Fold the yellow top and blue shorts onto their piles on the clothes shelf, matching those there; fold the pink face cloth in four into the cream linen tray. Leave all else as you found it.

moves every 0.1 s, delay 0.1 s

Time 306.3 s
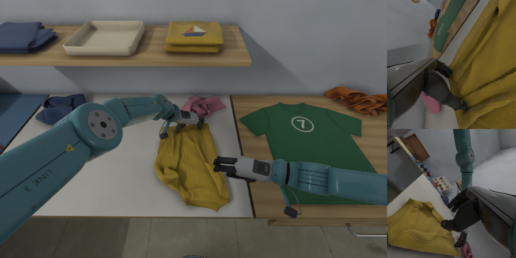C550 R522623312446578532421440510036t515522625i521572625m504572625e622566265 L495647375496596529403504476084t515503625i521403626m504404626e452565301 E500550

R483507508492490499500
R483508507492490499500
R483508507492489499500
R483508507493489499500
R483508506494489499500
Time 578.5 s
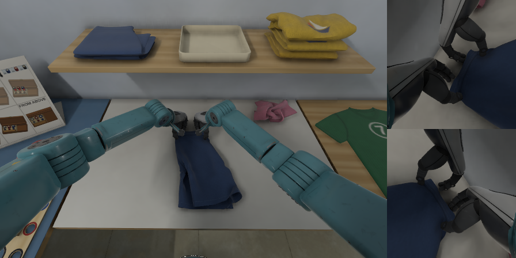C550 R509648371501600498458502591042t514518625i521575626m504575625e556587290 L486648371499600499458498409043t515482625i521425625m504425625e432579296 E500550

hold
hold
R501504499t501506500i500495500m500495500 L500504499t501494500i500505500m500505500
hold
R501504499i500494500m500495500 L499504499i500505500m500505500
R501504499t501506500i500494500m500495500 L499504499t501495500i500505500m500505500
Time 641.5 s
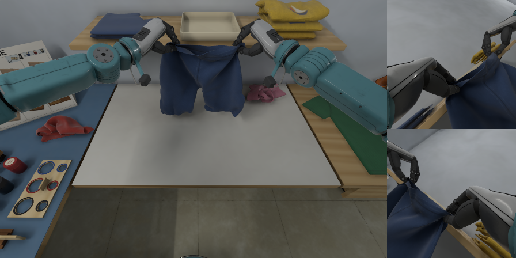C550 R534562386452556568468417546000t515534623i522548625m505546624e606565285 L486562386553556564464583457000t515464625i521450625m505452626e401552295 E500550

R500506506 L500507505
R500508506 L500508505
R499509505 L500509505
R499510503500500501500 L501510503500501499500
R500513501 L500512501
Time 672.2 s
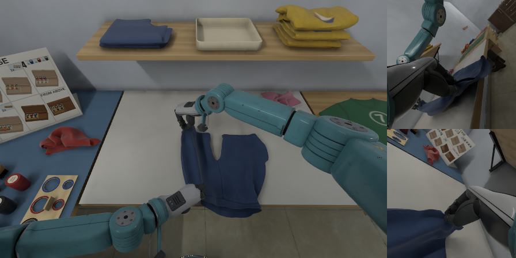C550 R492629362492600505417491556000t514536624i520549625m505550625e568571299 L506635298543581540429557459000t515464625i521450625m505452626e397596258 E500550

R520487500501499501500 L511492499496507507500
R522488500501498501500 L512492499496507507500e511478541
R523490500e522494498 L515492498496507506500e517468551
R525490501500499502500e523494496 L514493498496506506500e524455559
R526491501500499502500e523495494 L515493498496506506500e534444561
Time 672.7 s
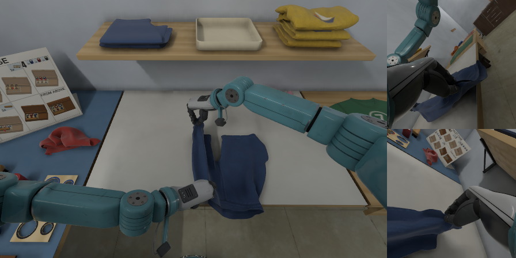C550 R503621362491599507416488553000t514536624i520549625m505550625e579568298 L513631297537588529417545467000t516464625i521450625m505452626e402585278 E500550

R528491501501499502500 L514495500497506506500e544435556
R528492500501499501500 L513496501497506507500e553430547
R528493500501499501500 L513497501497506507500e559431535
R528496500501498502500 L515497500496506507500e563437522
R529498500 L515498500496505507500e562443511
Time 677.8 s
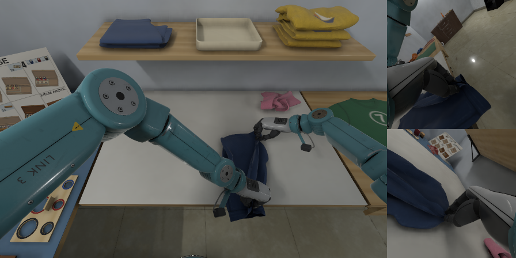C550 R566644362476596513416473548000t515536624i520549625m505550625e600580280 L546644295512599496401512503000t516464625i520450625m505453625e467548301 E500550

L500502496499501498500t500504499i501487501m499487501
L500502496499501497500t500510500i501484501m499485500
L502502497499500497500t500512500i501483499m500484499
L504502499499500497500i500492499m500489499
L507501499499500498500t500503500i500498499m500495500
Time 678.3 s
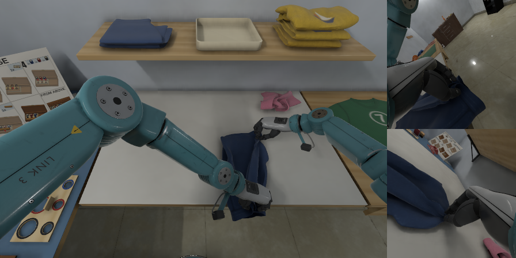C550 R566644362476596514416473548000t514536624i520549625m505550625e600580281 L547645293516599495401516503025t515473624i521433626m504434625e464552302 E500550

L512501498m500500501
L517500498t500499500i500501500
L518500498
L515500499m500501500
L509500499500500499500
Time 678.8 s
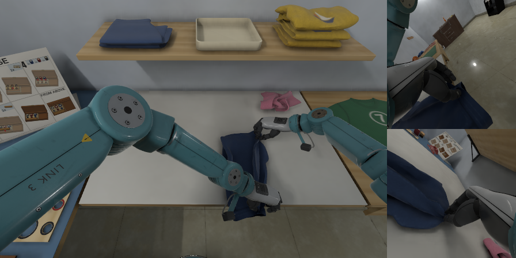C550 R566644362476596514416473548000t514536624i520549625m505550625e600580281 L553646293517598494402517503027t515474624i521432625m504432625e468555299 E500550

L505498499
L502495499500500498500
L501491499500500497500
L500488499
L501485500500500498500
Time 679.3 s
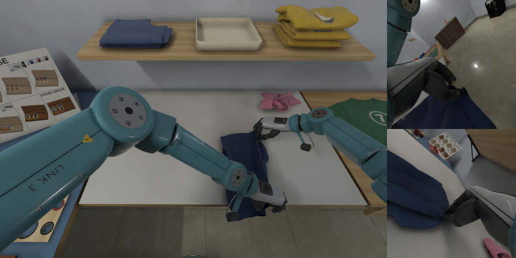C550 R566644362476596514416473548000t514536624i520549625m505550625e600580281 L556644292520598494402520503026t515474624i521433625m504433625e469555299 E500550

L501484499500500498500
L500485500500500498500
L500487500500500498500
L500489500
L500491500
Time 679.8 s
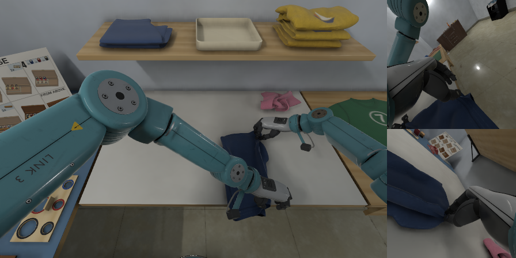C550 R566644362476596514416473548000t514536624i520549625m505550625e600580281 L557635292523597494403524503026t515474624i521433625m504433625e467549301 E500550

L500494500
hold
L500499500
hold
L500500500500500499500
hold
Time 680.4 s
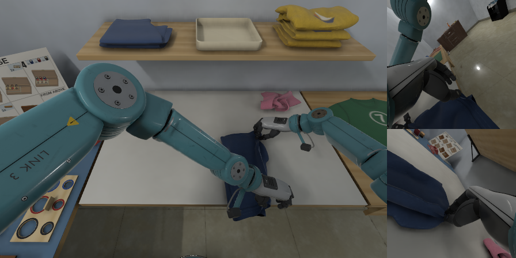C550 R566644362476596514416473548000t514536624i520549625m505550625e600580281 L557633292524597494403524503026t515474624i521433625m504433625e467546301 E500550

hold
hold
L501500498499500500500
L502499493498501499500
L505497487496502497500
L508495481494502494500
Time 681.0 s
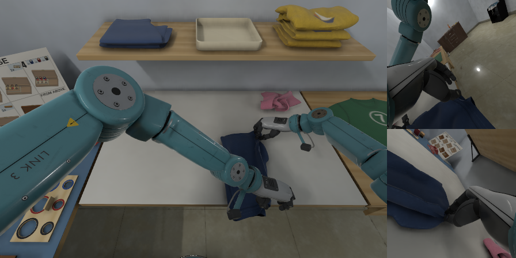C550 R566644362476596514416473548000t514536624i520549625m505550625e600580281 L557633290525596492403526504026t515474624i521433625m504433625e466548301 E500550

L510492476493502492500
L512488471491502491500
L513483469490501489500
L514479469489501486500
L514473471489500484500e484536493
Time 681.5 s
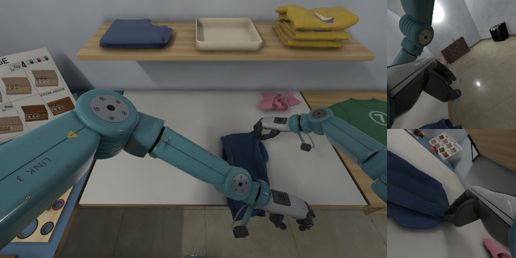C550 R566644362476596514416473548000t514536624i520549625m505550625e600580281 L564626275540589477409541501026t515474624i521433625m504433625e462558301 E500550

L512469476489499483500e483537490
L510465483488497482500
L506463491489494481500
L500464500490492481500
L494466509492490482500
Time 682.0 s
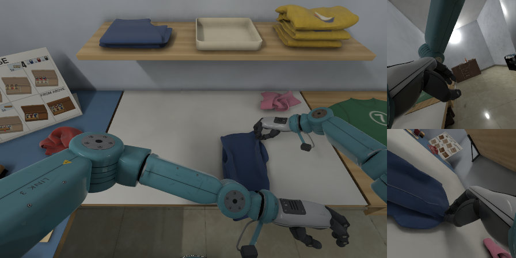C550 R566644362476596514416473548000t514536624i520549625m505550625e600580281 L570607265567566464427567486026t515474624i521433625m504433625e452578295 E500550

L488472518494487483500
L481480524495485485500
L474490528497484489500
L467499531499482492500e471533451
L462508532500481496500e472531444
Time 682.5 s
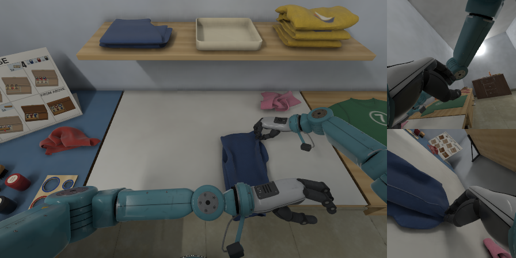C550 R566644362476596514416473548000t514536624i520549625m505550625e600580281 L561596278588543480452580465026t515474624i521433625m504433625e438599277 E500550

L456518531501480500500e472527441
L449525531502478504500e471520441
L445532527502479507500e471512444
L445534521503480510500e473505447
L443536516503482513500e474501449
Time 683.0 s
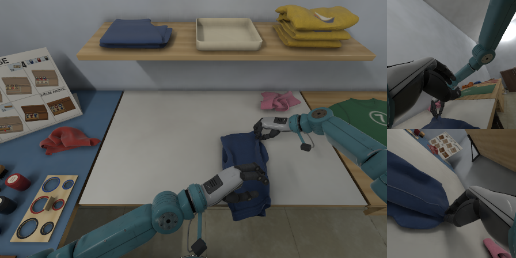C550 R566644362476596514416473548000t514536624i520549625m505550625e600580281 L536608294587548513463579451026t515474624i521433625m504433625e423611249 E500550

L442536511503484514500e476497452
L443534507503486515500e478493455
L446531503503487516500e481490460
L450527499503489516500e483489464
L454523497503491515500e485489469
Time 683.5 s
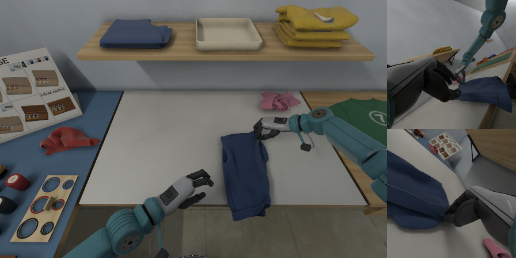C550 R566644362476596514416473548000t514536624i520549625m505550625e600580281 L506626299565567536457571445026t515474624i521433625m504433625e410608225 E500550

L459519497502493514500e487489474
L465515497502494512500e489489479
L472511496502495510500e492490483
L479508496501497508500
L486505498501498505500
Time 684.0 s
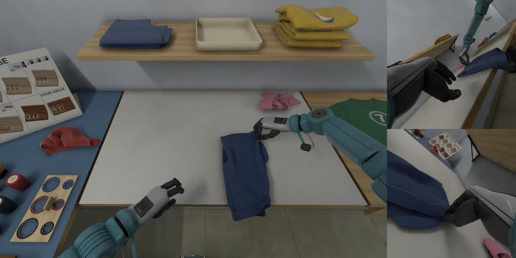C550 R566644362476596514416473548000t514536624i520549625m505550625e600580281 L486635298545577545449563442026t515474624i521433625m504433625e402602212 E500550

L493503499500499503500
L498501500
hold
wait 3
R499500500
R498500501 B499498500
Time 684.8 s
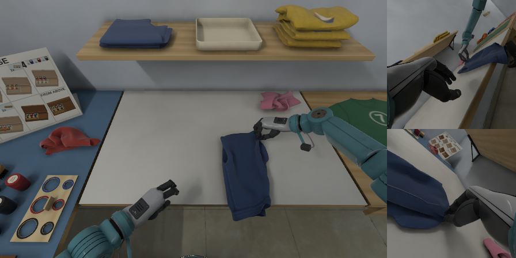C550 R566644362476596514416473548000t514536624i520549625m505550625e600580281 L483636297541579545447561441026t515474624i521433625m504433625e401601210 E500550

R497500501 B499496500
R496500501 B499495500
R494501502 B498494500
R491500503 B498493500
R491500503 B498492500
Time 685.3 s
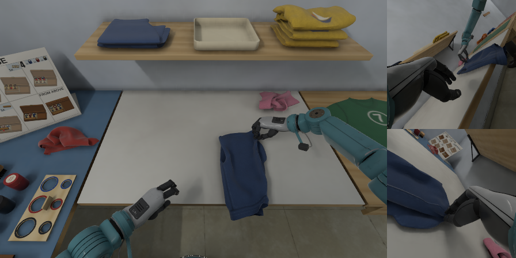C550 R564644362476596514416473548000t514536624i520549625m505550625e599580281 L483636297541579545447561441026t515474624i521433625m504433625e401601210 E500550

R490500503 L500500500 B497490500
R489500503 B496489500
R488500503 B496488500
R486500504 B496487500
R486500505 B496486500
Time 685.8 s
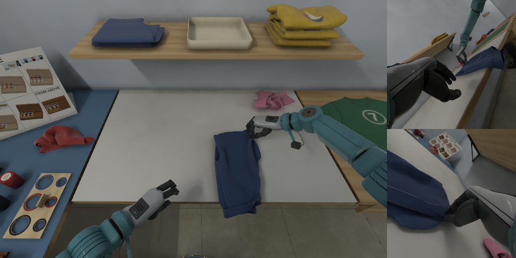C550 R559644364476596514416473548000t514536624i520549625m505550625e597581283 L483636298541579546447561441026t515474624i521433625m504433625e401601211 E500550

R486500505 B496486500
R485500505 B496486500
R484500505500501500500 B496485501
R483500505 B495484501
R484500505 B495484500
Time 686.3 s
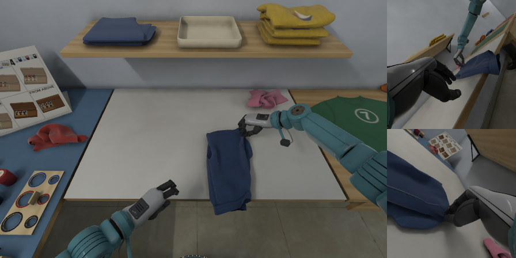C550 R551644367476596514417473548000t514536624i520549625m505550625e592581285 L483636297541579546447561441026t515474624i521433625m504433625e401601210 E500550

R484500505 B495485500
R483500505 B496485500
R483500505 B496485500
R485500505 B496485500
R486500504 B495485500
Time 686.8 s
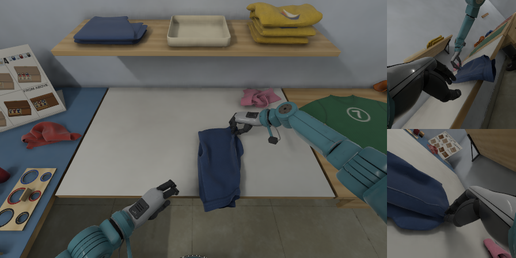C550 R543644369476596514417473548000t514536624i520549625m505550625e588581288 L483636297541579546447561441026t515474624i521433625m504433625e402601210 E500550

R485500504 B495486500
R486500504 B496487500
R487500504 B497488500
R488500504 B497489500
R490500504 B497490500
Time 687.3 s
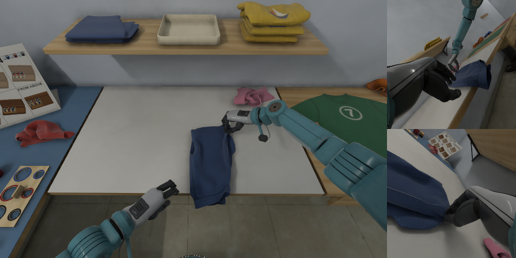C550 R535644371476596514417473548000t514536624i520549625m505550625e581581290 L483636297541579546447561441026t515474624i521433625m504433625e401601210 E500550

R491500503 B497491500
R491500502 B498492500
R493500502 B498493500
R494500502 B498495500
R496500501 B499496500
